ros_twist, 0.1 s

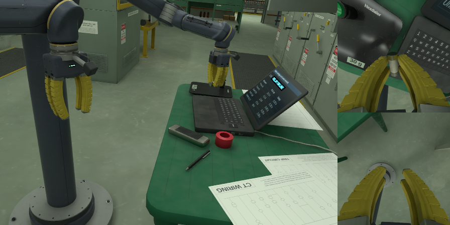R 464 -309 911, 7 -2 -100, -28 -96 0, 38. L 612 453 802, 0 -1 -100, 81 -59 0, 18. Camera 969 -779 1245, -39 81 -44, 88 46 7

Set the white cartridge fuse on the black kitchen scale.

right_twist: {linear: {x: -0.001, y: 0.000, z: 0.000}, angular: {x: 0.00, y: 0.00, z: 0.00}}
right_gripper: {position: 0.037}
left_twist: {linear: {x: 0.028, y: 0.166, z: -0.051}, angular: {x: -0.03, y: -0.04, z: 0.25}}
left_gripper: {position: 0.003}
